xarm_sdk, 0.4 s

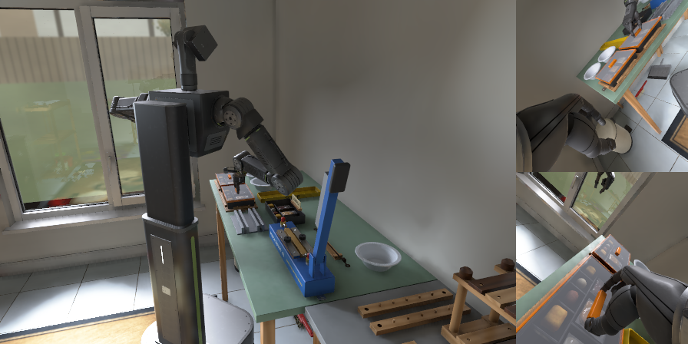R 312 -36 64, -1 2 -100, 71 71 0, 30, tips 13 10 105, 12 67 105, 5 37 53, -9 36 47, -18 35 43. L 424 442 140, -1 0 -100, -50 86 0, 14, tips 12 -21 105, 13 -59 106, 5 -36 63, -9 -34 55, -18 -33 50. Base. Camera -903 -905 652, 81 50 -32, 52 -86 -2
right.set_servo_cartesian([311.7, -35.9, 64.4, 179.9, -1.2, 134.9])
right.set_gripper_position(314)
right.move_thumb(12.5, 9.9, 104.6)
right.move_index(12.4, 67.1, 105.4)
right.move_middle(5.4, 37.5, 53.1)
right.move_ring(-8.6, 35.8, 47.2)
right.move_little(-18.2, 34.9, 42.5)
left.set_servo_cartesian([424.1, 442.1, 140.3, 179.9, -0.3, -149.8])
left.set_gripper_position(151)
left.move_thumb(12.4, -20.5, 105.0)
left.move_index(12.5, -58.6, 105.7)
left.move_middle(5.4, -36.3, 62.7)
left.move_ring(-8.5, -33.7, 55.1)
left.move_little(-18.2, -32.9, 49.7)
base.move(0.0, 0.0, 0.0)

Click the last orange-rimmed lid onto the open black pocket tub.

right.set_servo_cartesian([311.6, -36.2, 63.1, 180.1, -1.2, 134.9])
right.set_gripper_position(156)
right.move_thumb(13.6, 25.3, 102.7)
right.move_index(13.9, 51.5, 103.3)
right.move_middle(5.4, 37.0, 53.8)
right.move_ring(-8.9, 35.2, 47.1)
right.move_little(-17.8, 34.4, 42.8)
left.set_servo_cartesian([424.4, 442.2, 140.1, 179.9, -0.2, -149.8])
left.set_gripper_position(252)
left.move_thumb(12.4, -13.6, 104.2)
left.move_index(12.2, -63.8, 105.6)
left.move_ring(-8.6, -34.4, 55.2)
left.move_little(-18.0, -33.0, 49.7)
base.move(0.2, 0.0, 0.0)
